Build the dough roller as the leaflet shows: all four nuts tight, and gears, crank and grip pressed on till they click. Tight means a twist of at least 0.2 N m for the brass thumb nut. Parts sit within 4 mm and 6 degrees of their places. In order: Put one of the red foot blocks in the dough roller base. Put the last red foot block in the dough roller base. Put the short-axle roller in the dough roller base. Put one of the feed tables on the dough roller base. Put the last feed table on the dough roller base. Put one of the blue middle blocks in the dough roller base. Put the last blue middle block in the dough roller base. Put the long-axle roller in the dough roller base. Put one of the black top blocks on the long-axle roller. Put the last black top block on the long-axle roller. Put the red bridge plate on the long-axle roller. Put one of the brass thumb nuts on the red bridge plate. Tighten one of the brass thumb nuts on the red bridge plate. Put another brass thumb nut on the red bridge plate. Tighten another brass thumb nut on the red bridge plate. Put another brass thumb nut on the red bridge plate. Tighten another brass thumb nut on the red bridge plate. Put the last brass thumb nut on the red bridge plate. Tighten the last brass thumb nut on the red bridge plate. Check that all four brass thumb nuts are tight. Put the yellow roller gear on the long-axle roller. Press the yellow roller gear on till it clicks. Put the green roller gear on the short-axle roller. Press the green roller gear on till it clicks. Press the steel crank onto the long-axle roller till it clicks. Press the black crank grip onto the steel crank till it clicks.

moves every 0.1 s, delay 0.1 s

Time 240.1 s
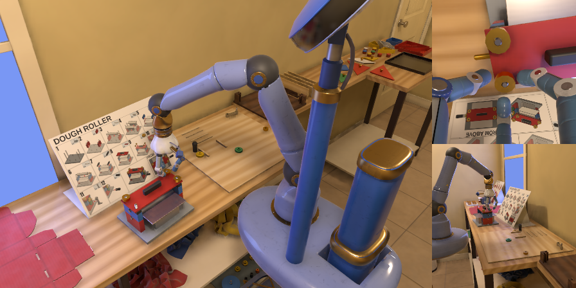C535 R455694482500600500404500473035t500475646i522513646m477513646e528598467

R500499501501444499500
R500500500500444499500
R499500500500443500500
R499500500500444500500
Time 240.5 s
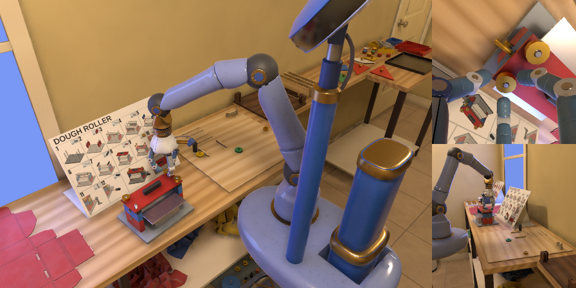C535 R454694482500600500456500410035t500475646i522513646m477513646e528598470

R500500500501444500500
R499500500500444500500
R500500500500444500500
R500500500500444500500
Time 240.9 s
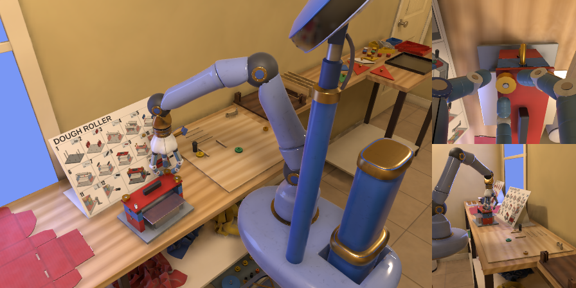C535 R454694482500600500537500407035t500475646i522513646m477513646e529598474

R500501499501444500500e501501505
R499502499501445500500t500502500i499499500m502499500
R500503499500454500500t500508500i494496500m507496500
R500503501500466500500t500511500i491494500m510495500
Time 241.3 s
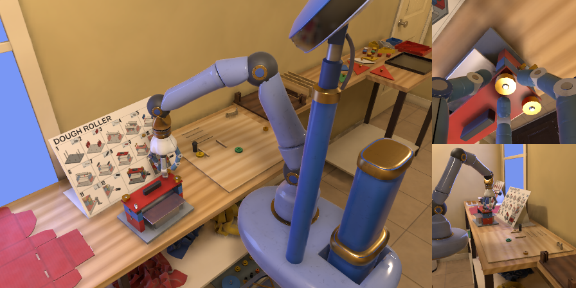C535 R454694481500600500593500462033t500476646i521513646m478512646e529599477

R500502500500481500500t500503500i498498500m502499500
R500501500500493500500t500502498i497498498m505498497
Rt500504497i493496496m509495495
Rt500502499i496498498m506497498
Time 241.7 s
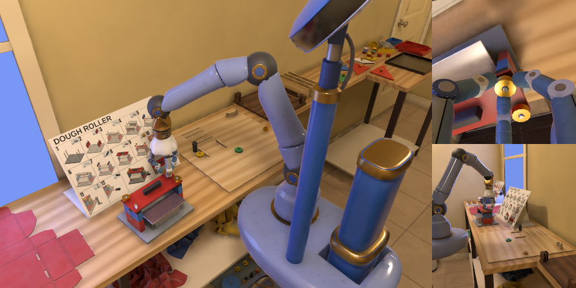C535 R454695482500600500599500486022t500482646i516510646m483509646e529600479

R500499500500503500500m505498498
R500499500500513500500t500502499i496498498m506497497
R500500501500526500500t500503499m507497497
R500500501500541500500i495498498m506496497
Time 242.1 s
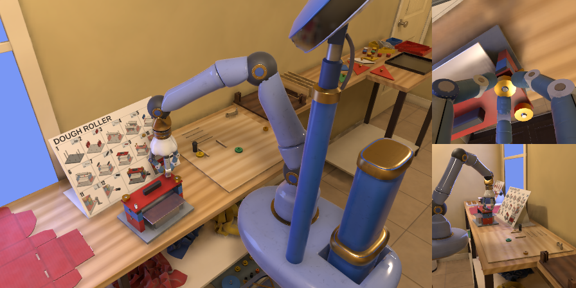C535 R454695482500600500596500473021t500482645i517509645m483510646e529600478

R500499501500551500500t500503499i494499498m506495497
R500499501500555501500t500503498i493498497m507494496
R500500501500556501500t500504498i492498496m509493495
R500499500500556500500t500504498i491497496
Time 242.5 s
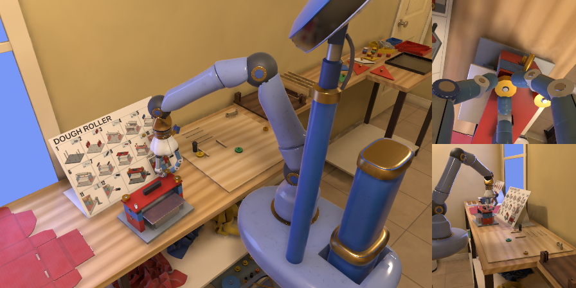C535 R454695482500600500552500415020t500483645i517509645m484510646e529599475

R500499500499556500500
R500499500499556500500
R500499500500556500500i490498496
R500499500500557500500
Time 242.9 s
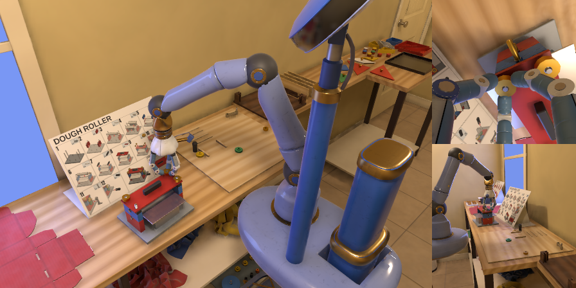C535 R455695482500600500472500404020t500483645i517508645m484510646e528598472

R500499500500556500500i490499496m507493496
R500499501499556500500
R500499501499556501500m507493496
R500499500500556500500i489500496
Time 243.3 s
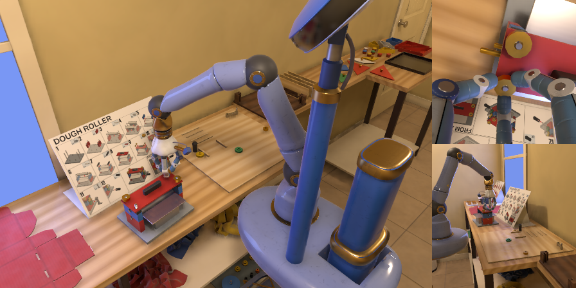C535 R455695482500600500410500456020t500483645i517508645m484509646e528598468

R499499500500557500500
R499499500500557500500
R500499501500557500500e498500489
R500500501500557500500
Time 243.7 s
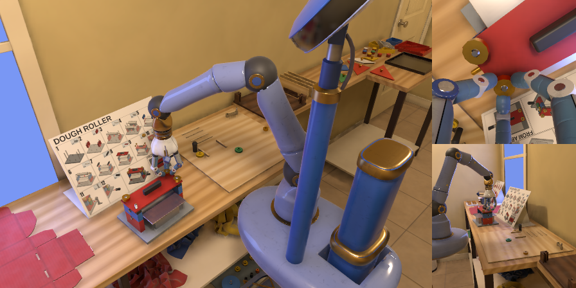C535 R455695481500600500407500538020t500482645i516509645m483508646e527598465

R500499501500556501500
R500499501500556501500
R500499501500556500500
R500500501499556500500t500506498i492499497m509495496
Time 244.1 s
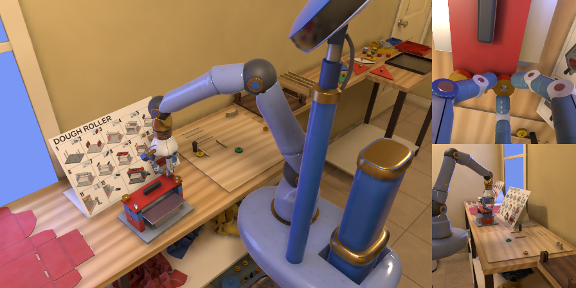C535 R454695481500600500466500594020t500482645i515509645m483508646e526598461

R500500501500557500500
R500499500500556500500
R500499500500556500500
R500500500500556500500
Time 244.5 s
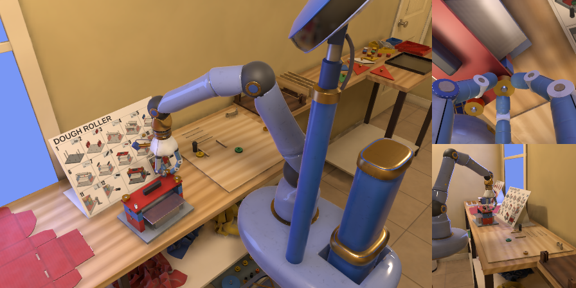C535 R454695481500600500547500588020t500483645i515509645m483509646e525599458

R500500500500556500500
R500499501500557500500
R500500501500554500500
R500500500500546500500
